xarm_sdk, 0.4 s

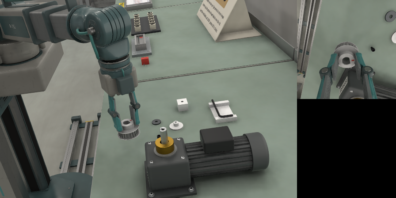R 440 -483 86, 0 0 -100, 90 43 0, 31. Camera 520 -1158 503, -3 88 -48, 99 -4 -13
arm.set_servo_cartesian([439.5, -482.5, 85.6, -179.9, 0.1, 115.6])
arm.set_gripper_position(272)

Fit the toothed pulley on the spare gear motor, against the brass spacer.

arm.set_servo_cartesian([446.1, -491.8, 157.0, -179.9, 0.1, 153.0])
arm.set_gripper_position(0)
